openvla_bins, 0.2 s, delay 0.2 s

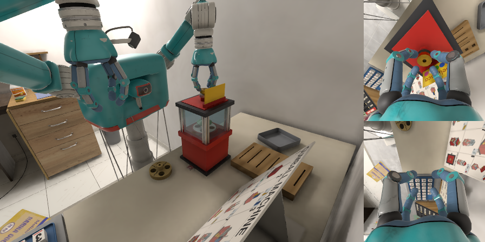R -157 -42 338, 6 89 45, -9 46 -89, 43, tips 0 -28 123, 28 0 123, 0 28 123, -28 0 123. L 80 -125 591, 7 89 45, 73 -36 59, 37, tips 0 26 123, 26 0 123, 0 -25 123, -26 0 123. Base. Camera 484, -7 -89 -45

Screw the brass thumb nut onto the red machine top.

128 128 128 128 128 128 87 128 128 128 128 128 128 128 128 128 128 128 128 128 128 128 127 124 126 76 128 128 128 128 128 128 128 128 128 128 128 128 128 128 128
